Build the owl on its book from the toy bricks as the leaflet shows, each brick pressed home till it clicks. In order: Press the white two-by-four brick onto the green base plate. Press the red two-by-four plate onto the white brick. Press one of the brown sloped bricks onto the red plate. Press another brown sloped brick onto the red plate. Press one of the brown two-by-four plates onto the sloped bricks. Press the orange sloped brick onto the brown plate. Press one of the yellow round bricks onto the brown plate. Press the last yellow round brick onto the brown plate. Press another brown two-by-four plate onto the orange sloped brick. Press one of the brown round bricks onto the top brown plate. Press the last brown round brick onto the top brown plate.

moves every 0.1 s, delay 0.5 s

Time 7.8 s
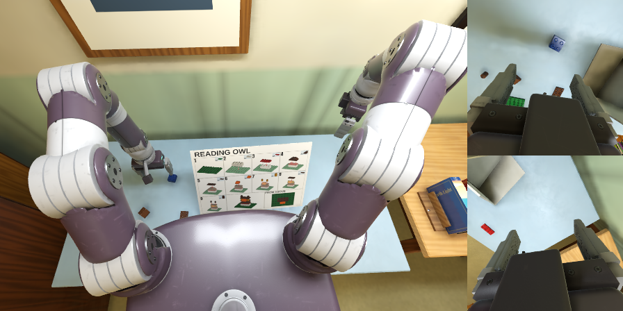C562 R594657369500600500542500591094e569554322 L427696342500600500600500509094e431571325

R475533525500492500500 L455500504
R469540529501491500500 L446500505
R464543524501489500500 L443500504
R461545517501489500500 L444499503
R458545507501489500500 L454499502
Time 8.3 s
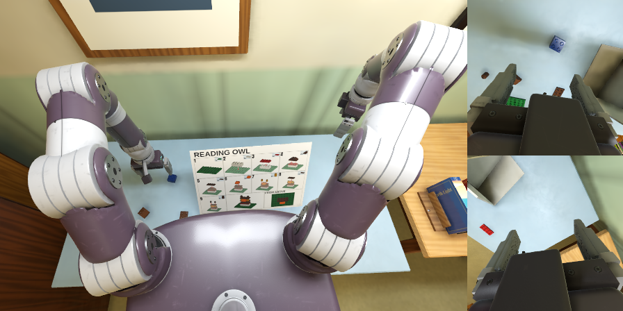C561 R592660371499600500539501592074e568558326 L422696342500600500600500509094e426572324

R457545499501489500500 L468499501
R456544492501489500500 L484499501
R457543488501489500500
R458544487501490501500
R461544487501491501500
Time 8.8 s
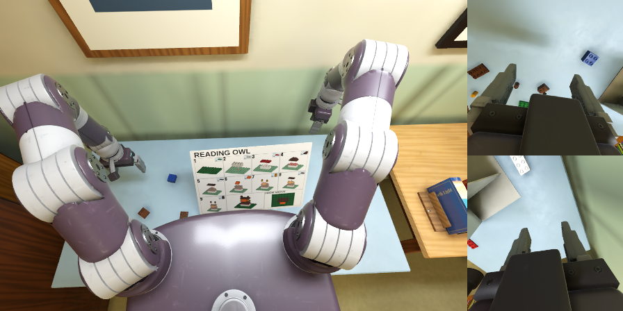C562 R575683384500600499521501598054e560575340 L395696345501600500600499509094e410576319

R473538491501493500500
R486529494
R495515497501499501500
hold
hold
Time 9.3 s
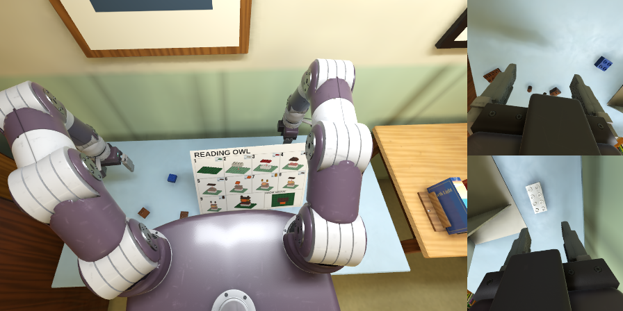C562 R551707380500600499502501600054e546591346 L389696345500600500600500509094e408577318

hold
L500499499
hold
R501500500 L501498499
hold
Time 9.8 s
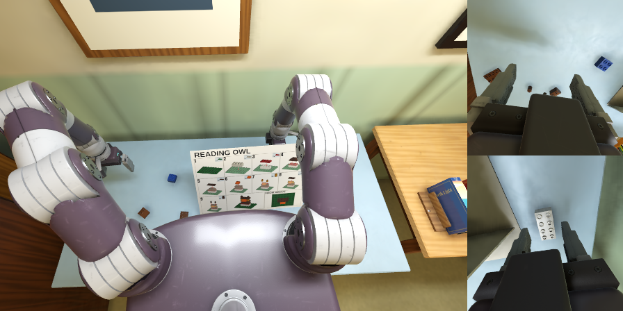C562 R546717378500600500497500600054e544597347 L389696345500600500600500509094e408577318

hold
L501499500
hold
hold
R502509499
R504518500
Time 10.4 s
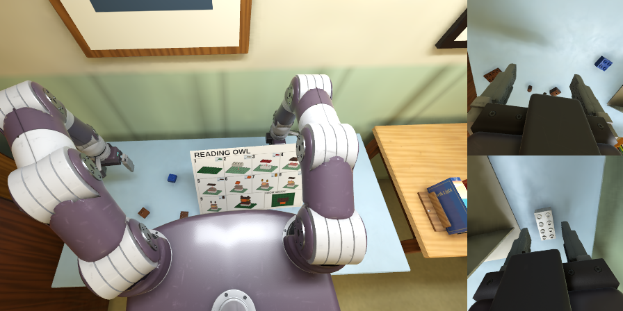C562 R546718378500600500497500600054e544598347 L389696345500600500600500509094e408577318

R503520500
R501517500
R501510499
hold
hold
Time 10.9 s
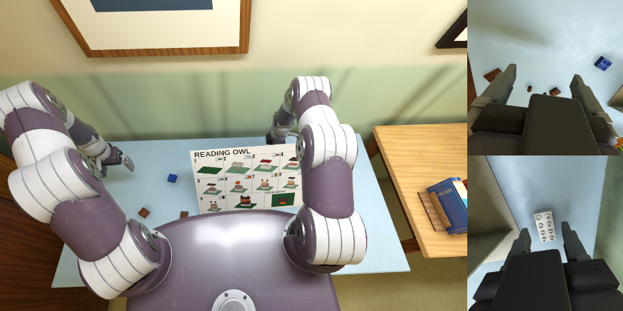C562 R546722379500600500497500600054e545602348 L389696346500600500600500509094e408577319

R500499499
R500499499500500500460
R500499499500500500460
R500499499500500500463
hold
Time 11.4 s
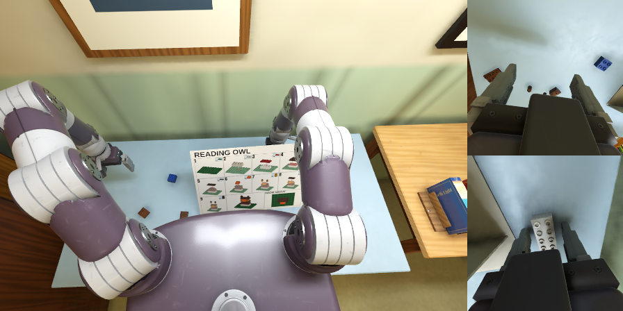C562 R547726379500600500497500600054e545606348 L389696346500600500600500509094e408577318

R501497499
R501483500
R497467499
R478460498
R458461496
R445468495
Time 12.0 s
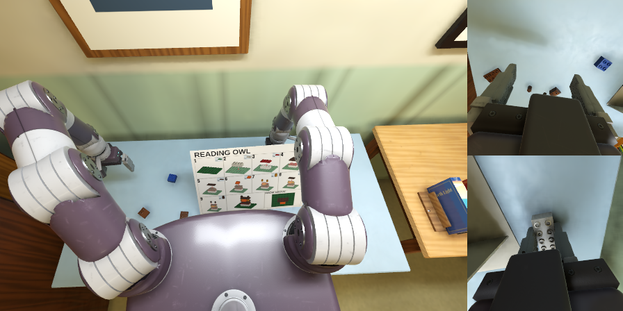C562 R547726378500600500497500600031e545606348 L389696346500600500600500509094e408577318

R438474495
R437478496
R437479495499501501500 L501499499
R437478495
R437477495
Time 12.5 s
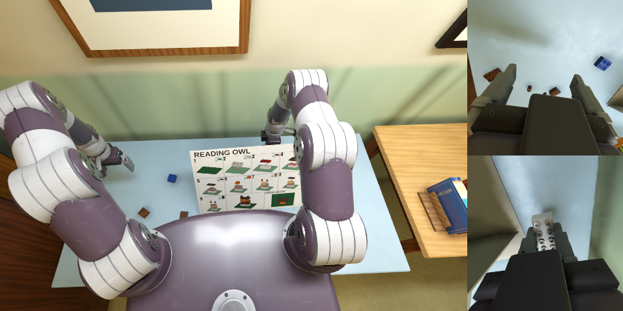C562 R534709378501600501497499600031e533589345 L389696346500600500600500509094e408577319

R437478495
R437479495
R436479495
R436478494
R437479490500501501500
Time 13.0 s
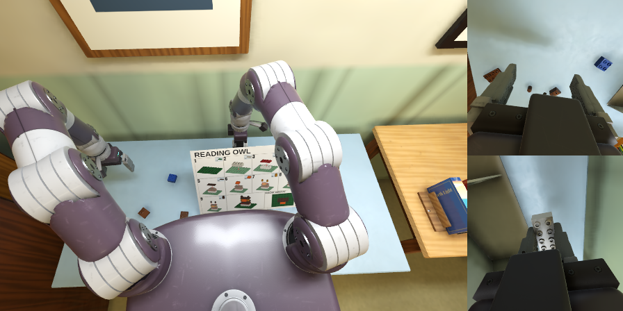C562 R497696377501600500498500600031e513583338 L389696345500600500600500509094e408577318

R439481483
R448486469
R457492454
R469498443
R478501437500501501500
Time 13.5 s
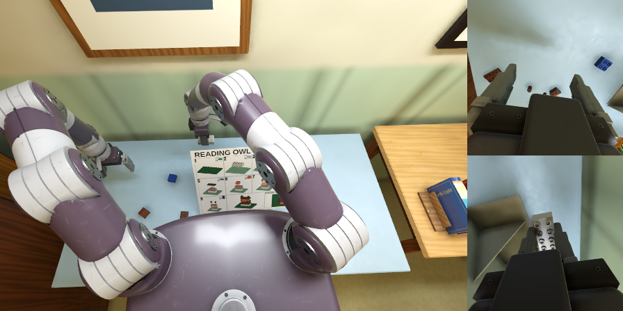C562 R466686375501600500498500600031e496586330 L390696346500600500600500509094e409577318

R483505435
R484509439
R489515456
R495518475
R499512489
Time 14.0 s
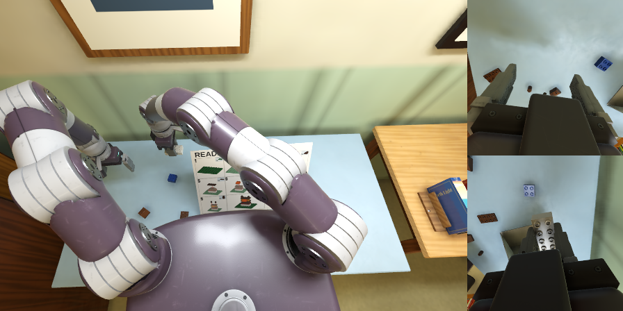C562 R441682351500600501500499600031e484582315 L390696346500600500600500509094e409577319

hold
hold
hold
hold
hold
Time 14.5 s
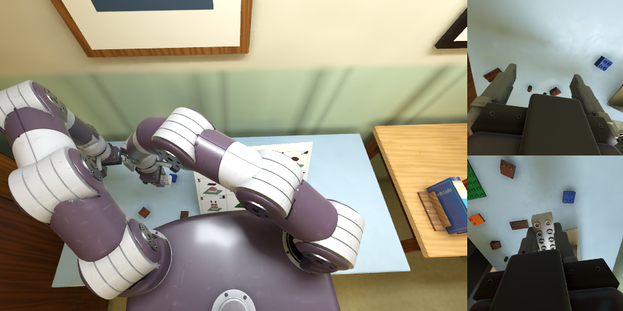C562 R435689332501600500500500600031e478583306 L390696346500600500600500509094e409577319

B497502500
B489506500
B478513500
B468520500
B459526499
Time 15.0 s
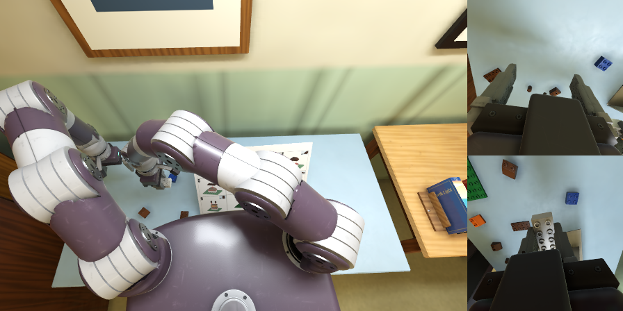C562 R435689331500600500500500600031e478583306 L390696346500600500600500509094e409577319

B452530499
B447532500
B447532500
B448531500
B453529500
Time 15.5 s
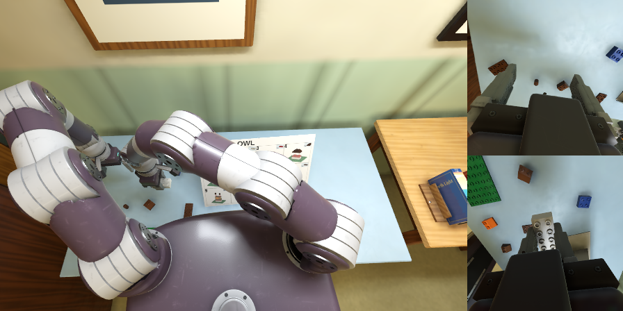C562 R434689330500600500500500600031e479583308 L389696345500600500600500509094e410577321

B460525500
B469519499
B479512500
B490506500
hold
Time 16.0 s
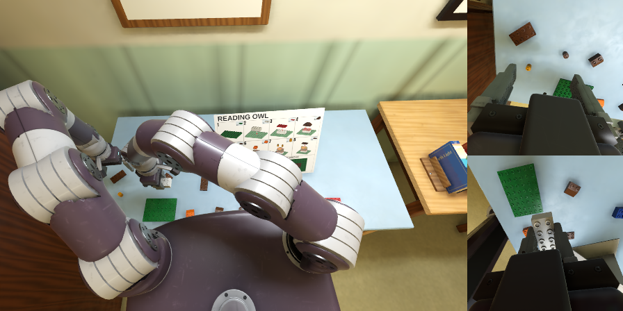C561 R435689332500600501500499600031e478583307 L390696346500600500600500509094e409577320

hold
hold
hold
R500499497500500500500
hold
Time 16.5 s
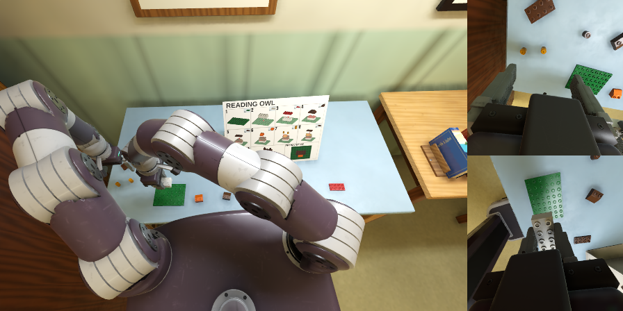C561 R435689332500600500500500600031e478583306 L390696346500600500600500509094e409577319

hold
hold
R501511500
R501524499
R501535500
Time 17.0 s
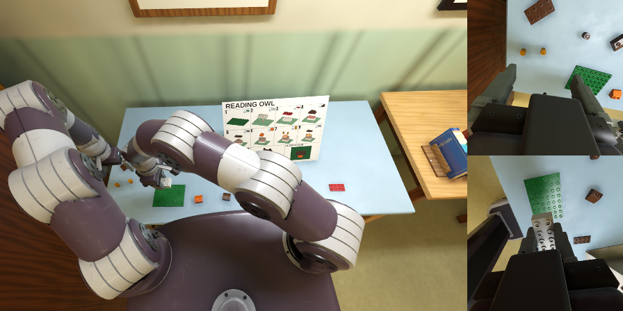C561 R435689331500600500500500600031e478583306 L390696346500600500600499509094e409577319

R501542501
R502546501
R502544501
R502536500
R501526500
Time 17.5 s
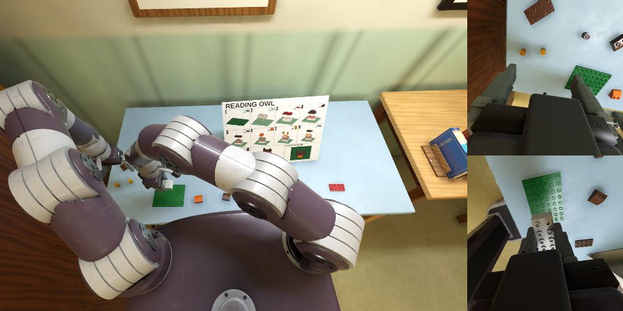C562 R435699332501600500500500600031e476591307 L390696346500600500600500509094e409577319

R501515499
R501506499
R501501499
hold
hold
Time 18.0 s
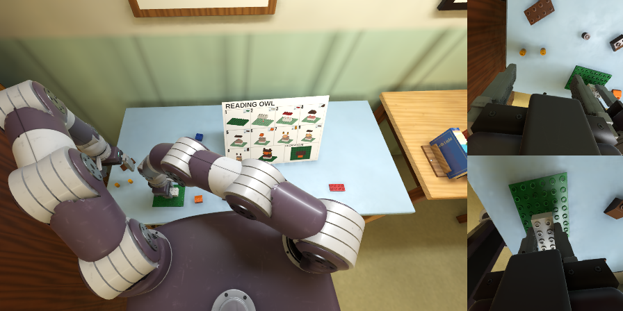C562 R435720332500600500500500600031e475610309 L390696346500600500600500509094e409577319

hold
R494500499
R488500500
R491500500
hold
R501502499
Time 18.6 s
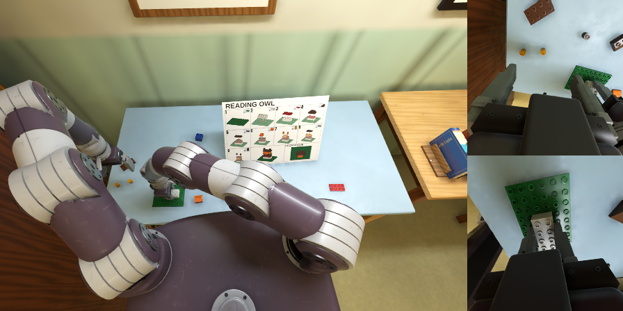C562 R435722332500600500500500600031e475612309 L390696346500600500600500509094e409577319

R501503499
R501503499
R501503499
hold
hold
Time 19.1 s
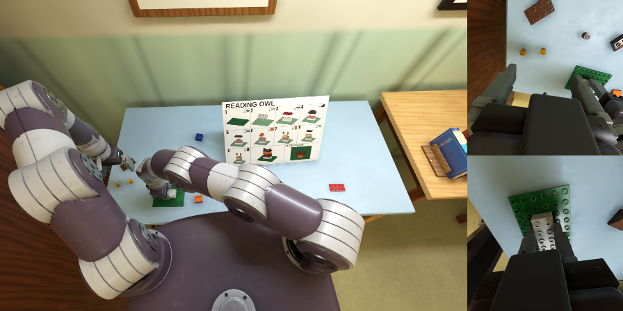C562 R432723332500600500500500600031e474616308 L390696346500600500600500509094e409577319

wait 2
R501504499
R501507499
R501510499
R501512499
hold
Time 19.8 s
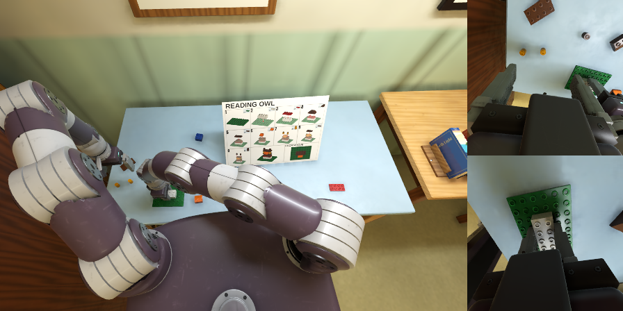C562 R431724332500600500500500600031e474617308 L390696346500600500600500509094e409577319

hold
R502504499
R502501499
R502500499
hold
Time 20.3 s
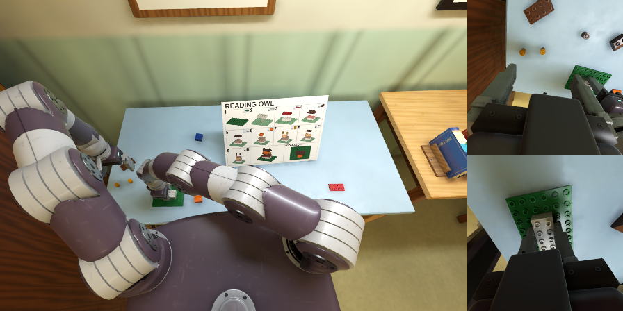C561 R431725333500600500500500600031e473619308 L389696346500600500600500509094e408578320

hold
R501500499500500500523
hold
hold
hold
R502490500
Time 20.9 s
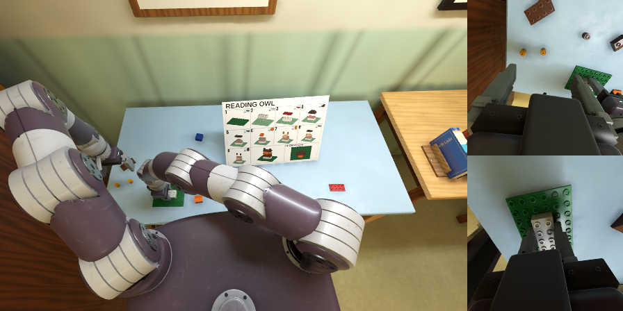C562 R432725332500600500500500600031e474618308 L390696346500600500600500509094e409577319

R503475500
R516469500
R539474501
R556484503
R563493503
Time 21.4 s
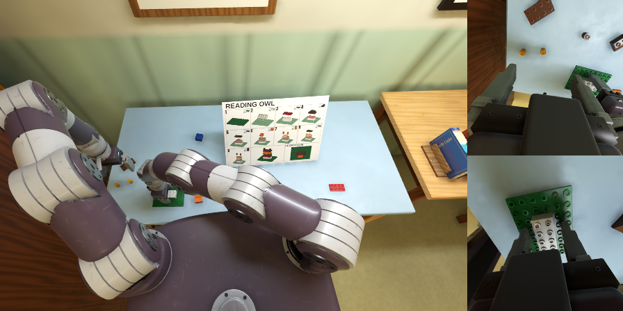C562 R432725332500600500500500600054e474617308 L390696346500600500600500509094e409577319

R565498502
R565499502
R564500503
R566500503500501499500
R566500502
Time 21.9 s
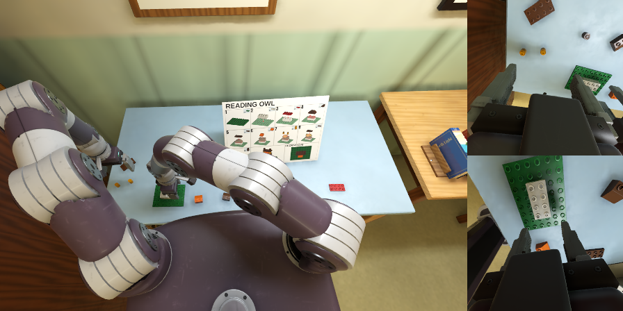C562 R449713333499600500500500600054e481595313 L390696346501600500600499509094e409577319

R565500502
R565500502e537497527 Le500501499
R565500502e544499526
R564500503e549500523
R564500503e553501521 Le499500500
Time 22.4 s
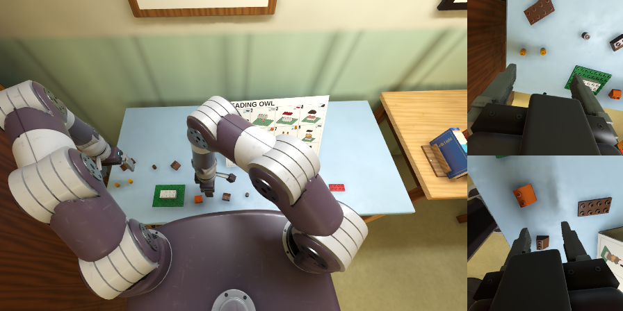C562 R483713334499600500501500600054e496588323 L390696346501600500600499509094e409577319

R564500503
R565501502
R564501503
R564500502
R564500502
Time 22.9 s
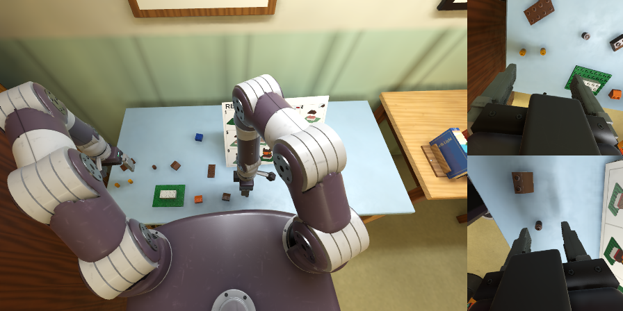C562 R518715335499600499500501600054e521588336 L389697346500600500600500509094e408578318

R564500503
R564501504
R563501504
R564500503
R563500503
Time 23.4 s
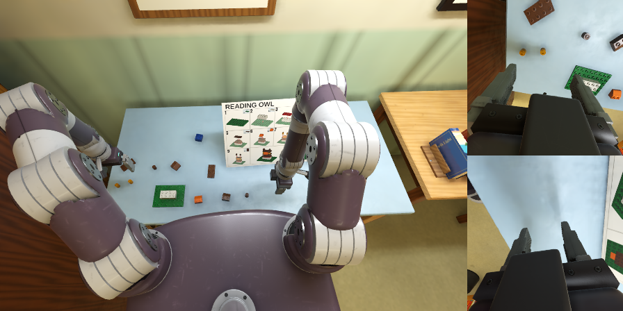C562 R552715336498600499501501600054e556588338 L389697346500600500600500509094e408578318

R564501505500501499500
R566504506
R554509503
R534515501
R517514500
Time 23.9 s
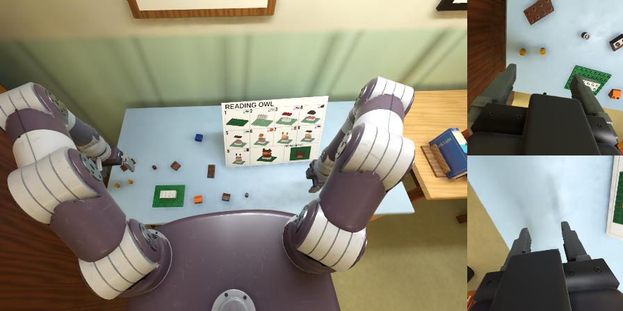C562 R586716337500600499501501600054e584589330 L389697346500600500600500509094e408578319

R506507499
hold
hold
hold
hold
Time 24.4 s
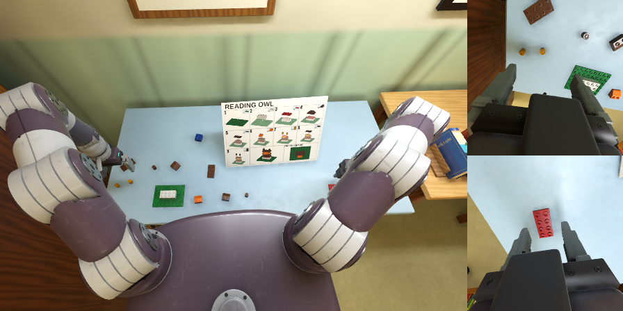C562 R611721338499600499501501600054e596598324 L389697346500600500600500509094e408578319

R498502498
R495505496
R496509497
R498512499
R500512499
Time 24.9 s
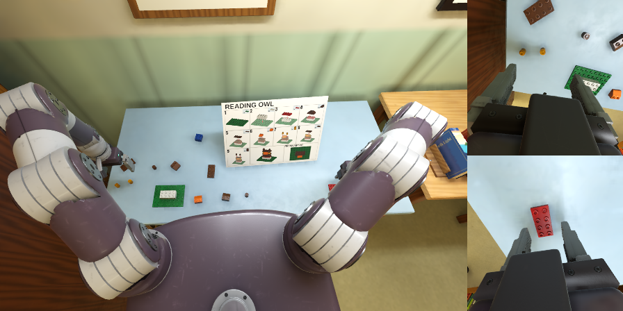C562 R613722338500600500501500600054e596598324 L389697346500600500600500509094e408578319

R500510499
R500505499
R500501499
hold
hold
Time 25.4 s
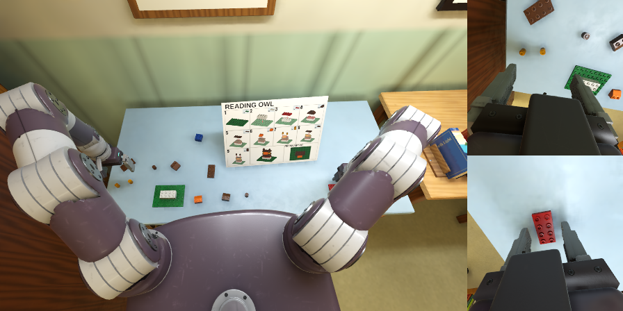C562 R611727337500600499501501600054e596603324 L389697346500600500600500509094e408578319

hold
hold
R499499499
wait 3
R500499499500500500460
R500499499500500500460
R500499500501500500466
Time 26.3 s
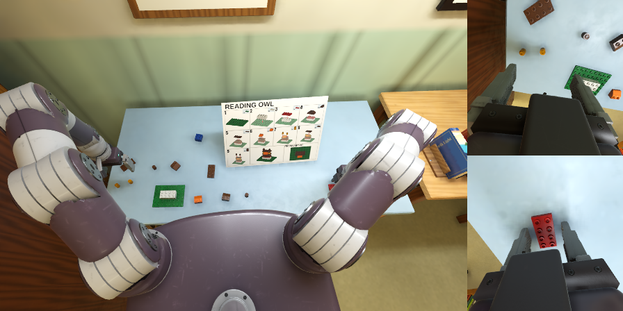C562 R611729337500600500501500600054e596605324 L389697346500600500600500509094e408578319

hold
R499491499500500500500
R499475499
R487467498
R466470497
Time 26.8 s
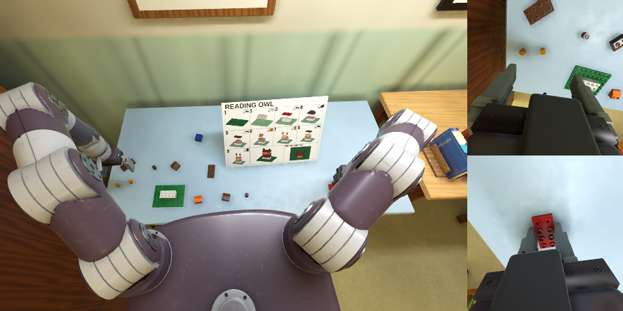C562 R611729337500600500501500600031e596605324 L389697346500600500600500509094e408578319

R449479497
R440490496
R437497496
R437498496
R437498496
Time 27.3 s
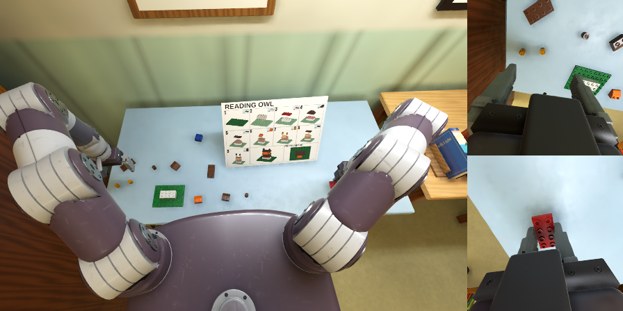C562 R604718337501600500502500600031e592592325 L389697346500600500600500509094e408578319

R437499495
R436499495
R437499496
R437499496
R438499495500499502500
